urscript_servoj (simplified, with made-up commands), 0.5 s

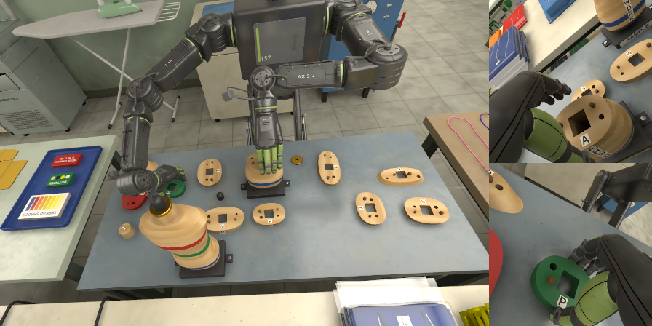R joints 72 48 -87 52 100 -110 -157, 432 -428 18, -2 0 -100, -95 32 2, 65, tips 16 8 125, 21 88 125, 4 88 125, -13 85 122, -28 83 110. L joints 92 5 -93 104 53 -92 98, 446 -86 161, 2 -1 -100, -100 1 -2, 94, tips 15 8 124, 21 -101 126, 4 -101 125, -13 -101 122, -28 -101 104. Torso joints 364. Base. Camera 917 -83 738, -62 -8 -78, 1 99 -11
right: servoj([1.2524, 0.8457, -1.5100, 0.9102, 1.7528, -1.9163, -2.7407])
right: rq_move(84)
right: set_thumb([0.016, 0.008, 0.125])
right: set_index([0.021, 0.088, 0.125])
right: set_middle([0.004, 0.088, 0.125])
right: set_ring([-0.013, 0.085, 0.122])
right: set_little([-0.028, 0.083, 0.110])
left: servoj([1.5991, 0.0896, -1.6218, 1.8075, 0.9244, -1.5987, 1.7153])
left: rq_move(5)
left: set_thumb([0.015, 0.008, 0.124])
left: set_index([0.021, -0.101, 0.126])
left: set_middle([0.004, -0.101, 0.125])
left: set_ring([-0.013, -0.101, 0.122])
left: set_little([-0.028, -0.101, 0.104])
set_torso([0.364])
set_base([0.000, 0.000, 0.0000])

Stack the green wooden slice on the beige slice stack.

right: servoj([1.4184, 0.9337, -1.5332, 1.0197, 1.8802, -2.0131, -2.5371])
right: rq_move(123)
right: set_thumb([0.017, 0.044, 0.117])
right: set_index([0.020, 0.066, 0.123])
right: set_middle([0.004, 0.075, 0.123])
right: set_ring([-0.012, 0.079, 0.122])
left: servoj([1.8095, 0.2266, -1.6359, 2.1290, 1.1775, -1.7645, 2.0766])
left: rq_move(7)
set_base([0.000, 0.000, 0.0002])
